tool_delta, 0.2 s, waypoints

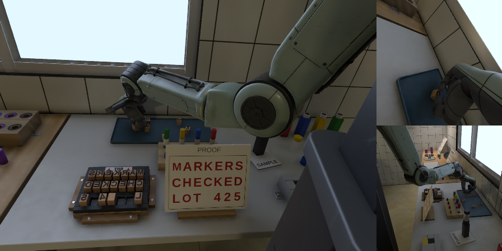R -148 449 687, 22 96 16, -58 0 81, 6, tips 22 38 128, 24 73 130, 8 52 81, -13 49 73. Base. Camera 470, 4 54 84, 100 -8 0

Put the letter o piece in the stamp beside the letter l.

R499500495500500500494t500507497i501493497m500500497r500501497 B500500500
